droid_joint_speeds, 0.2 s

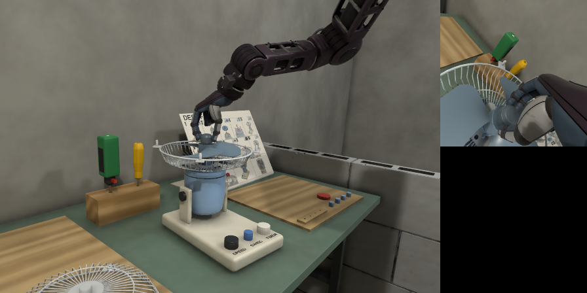R joints 30 53 -64 112 15 -63 70, 442 -190 242, -1 1 -100, 100 -7 -1, 28, tips 12 19 104, 20 60 105, 5 59 105, -8 34 48, -18 35 43. Torso joints 910. Base. Camera 92 446 363, 43 -88 -20, -89 -45 4

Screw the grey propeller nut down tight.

[0.50, 0.39, -0.55, -0.32, 1.12, 1.52, -1.94, 0.56, 0.000, -0.008, 0.001, 0.000, 0.006, 0.000, 0.000, 0.006, 0.001, 0.000, 0.002, 0.010, -0.001, -0.003, 0.013, 0.001, 0.000, 0.000, 0.00]
